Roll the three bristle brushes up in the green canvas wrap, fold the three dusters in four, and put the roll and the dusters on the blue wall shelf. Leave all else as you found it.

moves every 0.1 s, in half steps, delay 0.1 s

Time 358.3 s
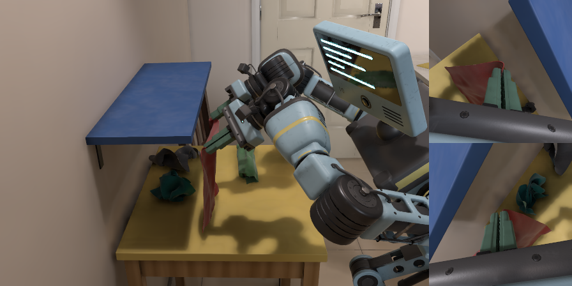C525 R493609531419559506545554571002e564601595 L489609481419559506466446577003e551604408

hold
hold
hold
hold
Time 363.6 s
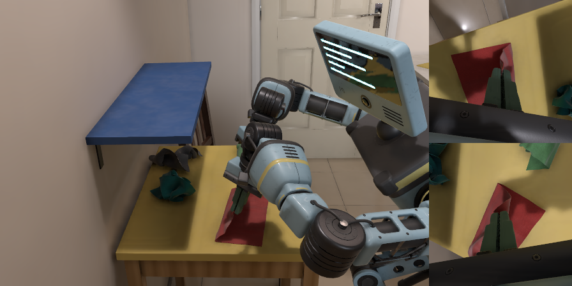C525 R518651527471596502587525543002e558618596 L508654478472596502421475556003e546622406

R540536492500500492500 L534532493500500492500
R536540493500500492500 L530536495500500492500
R532544495500500492500 L526538495500500492500
R526548495500500490500 L522540495498500492500
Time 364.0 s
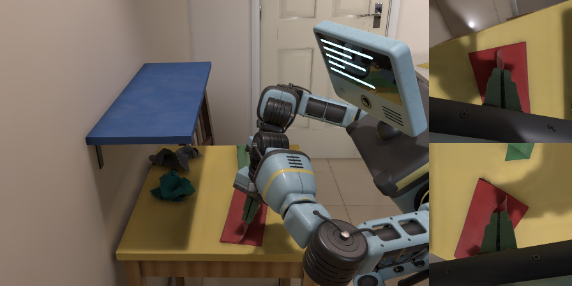C525 R526660525477597502588520543002e557623597 L514662477477597502420480556003e546627403

R522546495500500490500 L520542497498500490500
R516542495500500492500 L516538497500500492500
R512536498498500494500 L510530498500500492500
R508528500498500494500 L506520500
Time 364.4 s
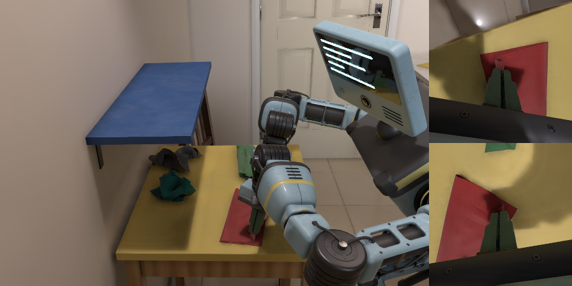C525 R530669524482598501589515543002e557628597 L518669476483598501419485557003e546631402

R504520500500500496500 L504514500500500496500
L502508500
hold
R500500500
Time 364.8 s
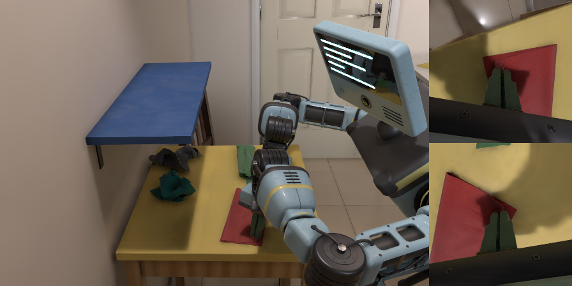C525 R530671524484599501589514543002e557629598 L518671476484599501419486557003e546632402

hold
R500500500500500500510 L500500500500500500510
R502502502500500498506 L502500498500500498505
R504502502500500496505 L504502498500500496509e502494496
R508502502500500494500 L508502496500498494500
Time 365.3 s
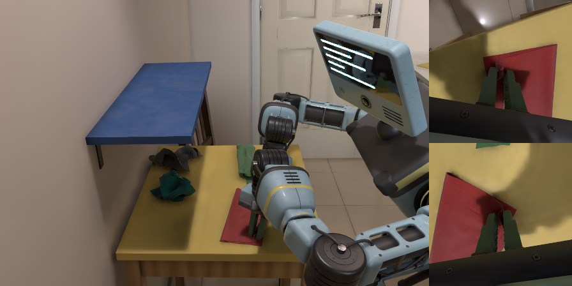C525 R531672524485599501589513543005e557630598 L518671476485599501419487557012e546632402

R510502502500500492504e502494504 L510502494500498492509
R510502504500500494500e502498504 L512502494500500494500
R508500506e502502504 L512502494
R510502504e502500504 L512500494
